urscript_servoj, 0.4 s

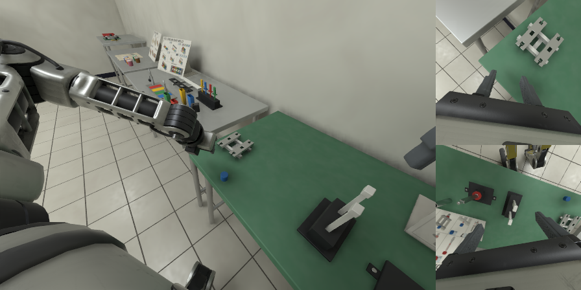R joints 132 53 -95 117 -54 104 -113, 318 -199 329, 0 0 -100, 0 100 0, 110. L joints 108 57 -123 129 -126 65 87, 436 226 95, 50 4 -87, 8 -100 0, 51. Torso joints 377. Base. Head 24 43. Camera 117 33 456, 67 29 -68, 40 -92 0
servoj([2.2995, 0.9287, -1.6569, 2.0454, -0.9454, 1.8077, -1.9675]) # right
rq_move(0) # right
servoj([1.8869, 1.0004, -2.1517, 2.2563, -2.1989, 1.1379, 1.5195]) # left
rq_move(137) # left
set_torso([0.377])
set_base([0.000, 0.000, 0.0000])
set_head([0.4128, 0.7493])

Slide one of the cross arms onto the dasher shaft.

servoj([2.2928, 0.9266, -1.6604, 2.0407, -0.9523, 1.8046, -1.9725]) # right
servoj([1.8846, 0.9942, -2.1509, 2.2456, -2.1903, 1.1336, 1.5134]) # left
set_base([-0.065, 0.000, 0.0009])
set_head([0.4104, 0.7494])
